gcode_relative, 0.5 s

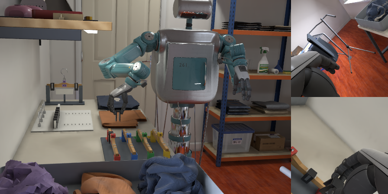R 452 -437 162, -1 -1 -100, 4 -100 1, 16, tips 15 30 124, 24 61 126, 6 62 125. L 545 118 266, 0 0 -100, -100 0 0, 96, tips 15 12 123, 21 -106 124, 4 -106 125. Base. Camera 1902 -547 548, -96 16 -21, 15 99 4

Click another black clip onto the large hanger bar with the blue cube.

T1 G91 G1 X36.3 Y29.4 Z-37.5 A0.0 B0.0 C0.0 S1.7
